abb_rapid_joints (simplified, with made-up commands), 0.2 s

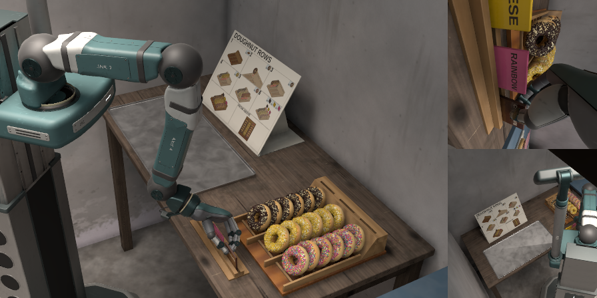R joints -2 79 117 -75 -64, 523 -8 833, 56 -52 -64, 67 74 -2, 0, tips 16 39 124, 21 55 125, 5 54 125. Torso joints 818. Base. Camera 836 -1046 1903, -25 78 -57, 95 31 1
MoveAbsJ [-1.9,78.7,117.4,-74.7,-64.2], v10, fine, tool0;
g_MoveTo 0.0;
Set_thumb [15.7,39.4,123.8];
Set_index [20.7,55.0,124.6];
Set_middle [4.6,53.6,125.0];
Set_torso [817.5];
Set_base [0.0,0.0,0.0];

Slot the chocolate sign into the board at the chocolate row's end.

MoveAbsJ [-1.8,75.8,120.1,-74.6,-64.2], v80, fine, tool0;
Set_thumb [16.6,54.1,118.4];
Set_index [20.2,46.6,121.0];
Set_middle [4.8,48.5,122.3];
